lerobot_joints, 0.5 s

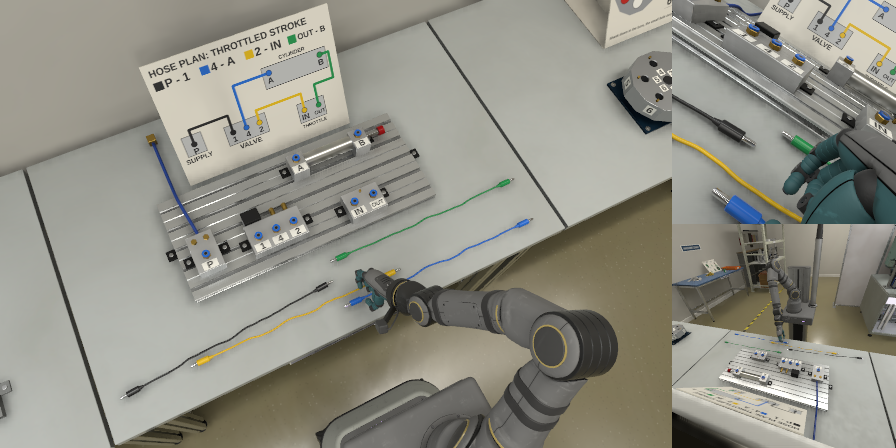R joints 62 32 49 139 -17 -12 0, 423 7 878, 0 29 -96, 100 -1 0, 13, tips 14 22 90, 14 58 91, 5 37 62. Torso joints 582. Camera 191 247 2048, 32 -21 -92, -44 -89 4
{"j1.pos": 62.1, "j2.pos": 31.7, "j3.pos": 49.2, "j4.pos": 139.1, "j5.pos": -17.0, "j6.pos": -12.0, "j7.pos": -0.4, "grip.pos": 16, "thumb_x.pos": 13.8, "thumb_y.pos": 21.5, "thumb_z.pos": 90.3, "index_x.pos": 14.1, "index_y.pos": 58.1, "index_z.pos": 91.3, "middle_x.pos": 5.2, "middle_y.pos": 36.7, "middle_z.pos": 62.3, "t1.pos": 581.7}

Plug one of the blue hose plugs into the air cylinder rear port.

{"j1.pos": 58.2, "j2.pos": 32.6, "j3.pos": 46.2, "j4.pos": 138.3, "j5.pos": -15.6, "j6.pos": -13.5, "j7.pos": -1.2, "grip.pos": 16, "thumb_x.pos": 13.8, "thumb_y.pos": 21.8, "thumb_z.pos": 89.7, "index_x.pos": 13.6, "index_y.pos": 58.1, "index_z.pos": 91.3, "middle_x.pos": 5.3, "middle_y.pos": 37.1, "middle_z.pos": 62.1, "t1.pos": 581.7}
